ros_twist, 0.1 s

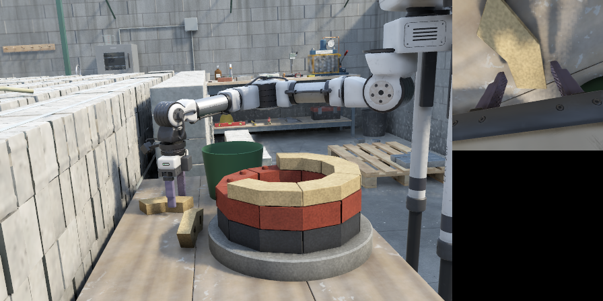R 793 143 34, 0 0 -100, -4 -100 0, 72. Base. Camera 455 1151 389, 19 -96 -22, -98 -18 -5

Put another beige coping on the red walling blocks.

twist: {linear: {x: -0.002, y: 0.000, z: -0.043}, angular: {x: 0.00, y: 0.00, z: 0.00}}
gripper: {position: 0.037}
cmd_vel: {linear: {x: 0.000, y: 0.000}, angular: {z: 0.00}}
